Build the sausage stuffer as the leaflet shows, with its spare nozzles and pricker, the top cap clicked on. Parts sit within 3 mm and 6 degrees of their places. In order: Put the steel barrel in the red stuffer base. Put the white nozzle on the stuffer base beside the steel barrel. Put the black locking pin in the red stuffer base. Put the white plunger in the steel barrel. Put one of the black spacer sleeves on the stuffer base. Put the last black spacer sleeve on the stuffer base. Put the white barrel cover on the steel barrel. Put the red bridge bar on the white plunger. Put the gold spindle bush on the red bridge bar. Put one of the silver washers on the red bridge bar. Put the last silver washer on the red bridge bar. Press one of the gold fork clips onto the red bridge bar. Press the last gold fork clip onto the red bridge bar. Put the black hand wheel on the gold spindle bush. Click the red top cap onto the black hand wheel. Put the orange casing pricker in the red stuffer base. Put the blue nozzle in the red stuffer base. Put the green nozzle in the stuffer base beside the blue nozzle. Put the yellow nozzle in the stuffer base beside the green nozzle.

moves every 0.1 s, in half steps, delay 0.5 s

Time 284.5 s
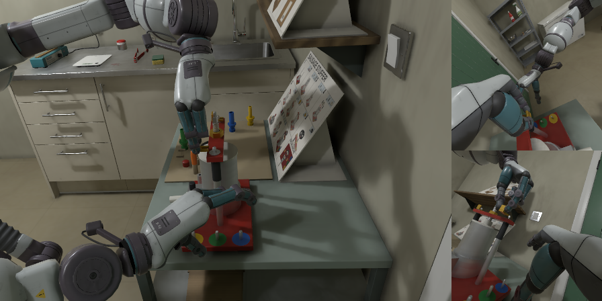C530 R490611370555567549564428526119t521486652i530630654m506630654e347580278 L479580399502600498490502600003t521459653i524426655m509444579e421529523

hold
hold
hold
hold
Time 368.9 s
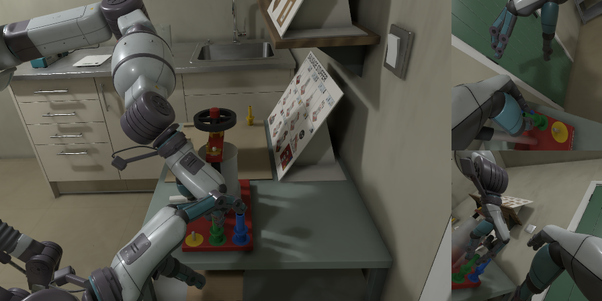C530 R488601348568559544544420540119t521486652i530630654m506630654e337570273 L486619385521597514425507566003t523461653i524429656m509444578e425532501

L498472499t500507500i499491500m500501504e496480501
L493448496t500509500i498488499m500501507e493462498
L485422498t499510500i498487500m500501510e489448505
L478408502i498491500m500501509e486444515
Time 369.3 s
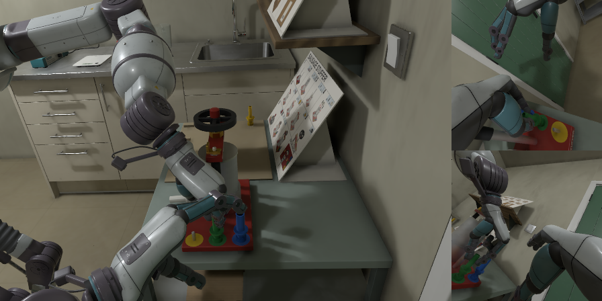C530 R488601348568559544544420540119t521486652i530630654m506630654e337570273 L486619385521597514425507566005t522462653i525429655m509444578e425532501

L473394514498498501500t500502500m500500506e481438529
L469394528497498503500t500499500e478440544
L466394539t500498500m499499502e473438556
L466398552497500503500m499500502e471444563
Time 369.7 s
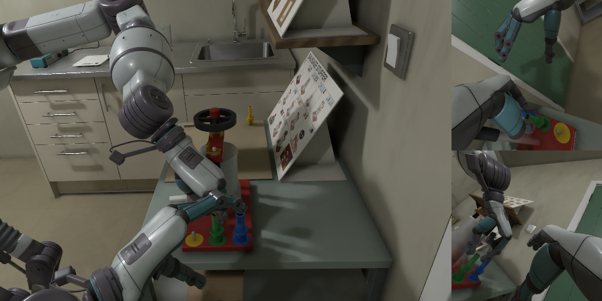C530 R488601348568559544544420540119t521486652i530630654m506630654e337570273 L485612385522597514425507566017t522470653i524419655m509446583e424526501

L466404562495500504500e468454574
L472414573495498506500m500500501e465462584
L481428589495498506500e462472591
L491440601497498505500e459482600
